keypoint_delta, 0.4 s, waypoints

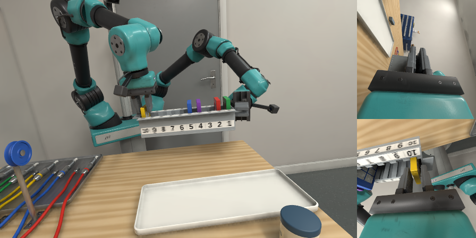R -116 102 558, 3 97 25, -100 2 7, 22. L 173 132 521, -32 0 -95, 0 -100 0, 8. Camera 291, -2 26 97, 100 9 0

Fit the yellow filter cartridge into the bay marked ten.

R499480500506499500498501500 L500500500500507500499492500
